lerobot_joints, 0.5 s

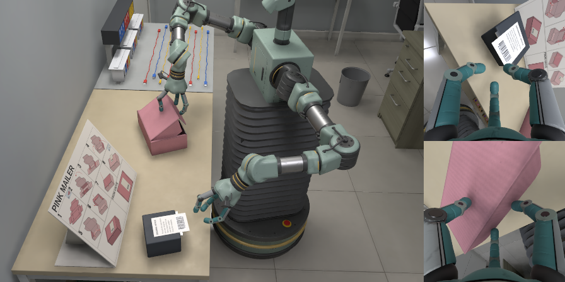R joints 113 9 -111 99 -100 82 52, 475 24 136, 12 2 -99, -98 -17 -12, 76, tips 0 -54 147, 37 21 146, -36 22 146. L joints 102 101 -109 107 -117 47 2, 451 584 103, 70 3 -71, 71 3 70, 38, tips 0 27 146, 23 -13 146, -23 -13 146. Torso joints 296. Base. Camera 620 1412 1105, -17 -75 -64, -98 20 3
{"right_j1.pos": 113.0, "right_j2.pos": 8.5, "right_j3.pos": -110.8, "right_j4.pos": 98.8, "right_j5.pos": -99.8, "right_j6.pos": 81.6, "right_j7.pos": 51.7, "right_grip.pos": 54, "right_thumb_x.pos": 0.0, "right_thumb_y.pos": -53.6, "right_thumb_z.pos": 146.6, "right_index_x.pos": 36.5, "right_index_y.pos": 21.5, "right_index_z.pos": 146.1, "right_middle_x.pos": -36.4, "right_middle_y.pos": 21.8, "right_middle_z.pos": 146.2, "left_j1.pos": 102.3, "left_j2.pos": 100.6, "left_j3.pos": -108.8, "left_j4.pos": 107.3, "left_j5.pos": -116.7, "left_j6.pos": 46.7, "left_j7.pos": 2.4, "left_grip.pos": 26, "left_thumb_x.pos": 0.0, "left_thumb_y.pos": 26.9, "left_thumb_z.pos": 146.5, "left_index_x.pos": 23.4, "left_index_y.pos": -13.4, "left_index_z.pos": 146.4, "left_middle_x.pos": -22.8, "left_middle_y.pos": -13.1, "left_middle_z.pos": 146.5, "t1.pos": 296.0, "forward.pos": 0.0, "left.pos": 0.0, "turn_left.pos": 0.0}

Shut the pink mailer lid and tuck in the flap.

{"right_j1.pos": 114.1, "right_j2.pos": 8.8, "right_j3.pos": -115.4, "right_j4.pos": 112.8, "right_j5.pos": -120.5, "right_j6.pos": 73.5, "right_j7.pos": 76.5, "right_grip.pos": 38, "right_thumb_x.pos": 0.0, "right_thumb_y.pos": -41.9, "right_thumb_z.pos": 145.8, "right_index_x.pos": 27.9, "right_index_y.pos": 16.3, "right_index_z.pos": 144.8, "right_middle_x.pos": -26.2, "right_middle_y.pos": 15.6, "right_middle_z.pos": 145.1, "left_j1.pos": 102.3, "left_j2.pos": 100.5, "left_j3.pos": -108.8, "left_j4.pos": 107.2, "left_j5.pos": -116.7, "left_j6.pos": 46.9, "left_j7.pos": 2.4, "left_grip.pos": 27, "left_thumb_x.pos": 0.0, "left_thumb_y.pos": 26.2, "left_thumb_z.pos": 146.4, "left_index_x.pos": 23.9, "left_index_y.pos": -13.0, "left_index_z.pos": 146.3, "left_middle_x.pos": -22.4, "left_middle_y.pos": -12.8, "left_middle_z.pos": 146.2, "t1.pos": 295.2, "forward.pos": 0.0, "left.pos": 0.0, "turn_left.pos": 0.0}
